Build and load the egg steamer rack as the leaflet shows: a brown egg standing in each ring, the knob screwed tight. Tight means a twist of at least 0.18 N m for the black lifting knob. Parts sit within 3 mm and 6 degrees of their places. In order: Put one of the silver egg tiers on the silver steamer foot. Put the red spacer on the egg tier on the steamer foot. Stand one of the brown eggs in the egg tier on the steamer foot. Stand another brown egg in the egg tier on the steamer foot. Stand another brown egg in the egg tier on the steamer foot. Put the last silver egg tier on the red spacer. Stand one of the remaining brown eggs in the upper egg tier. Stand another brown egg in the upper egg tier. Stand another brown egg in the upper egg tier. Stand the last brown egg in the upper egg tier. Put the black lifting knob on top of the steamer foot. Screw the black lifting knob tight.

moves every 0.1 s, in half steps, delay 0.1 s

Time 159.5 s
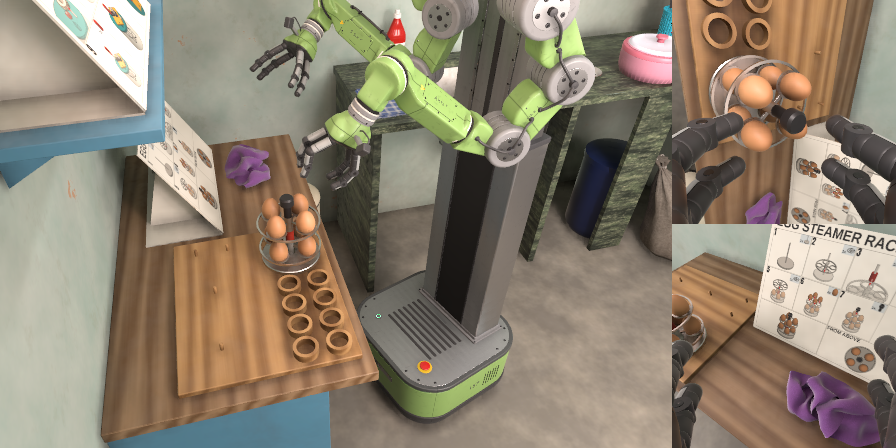C539 R457647580443555439427500569126t518426647i518574647m482574647r482426647e550640575 L487657485444582490421443477059t519538647i518462647m482462646r482538647e586647502

done
